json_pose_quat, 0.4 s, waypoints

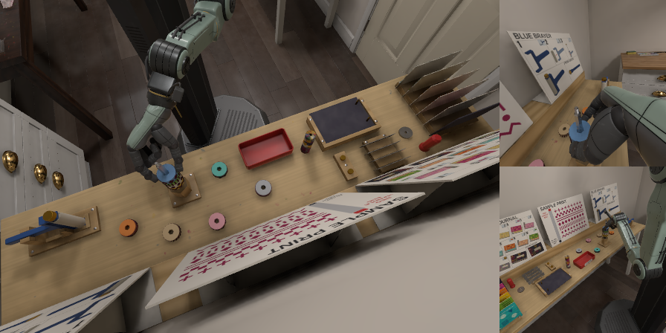R 80 -497 162, 39 -51 -77, -80 -60 0, 28, tips 20 23 149, 19 87 150, 8 54 76, -14 52 68. Base. Camera 359 -653 740, -12 34 -93, 97 22 -4
{"arm": {"position": [0.080, -0.497, 0.162], "rotation": [0.152, 0.841, -0.419, 0.307], "gripper": 0.028, "thumb": [0.020, 0.023, 0.149], "index": [0.019, 0.087, 0.150], "middle": [0.008, 0.054, 0.076], "ring": [-0.014, 0.052, 0.068]}, "base": [0.000, 0.000, 0.000]}

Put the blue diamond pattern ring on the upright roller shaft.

{"arm": {"position": [0.080, -0.497, 0.160], "rotation": [0.151, 0.842, -0.416, 0.307], "gripper": 0.013, "thumb": [0.021, 0.042, 0.145], "index": [0.023, 0.068, 0.146]}}
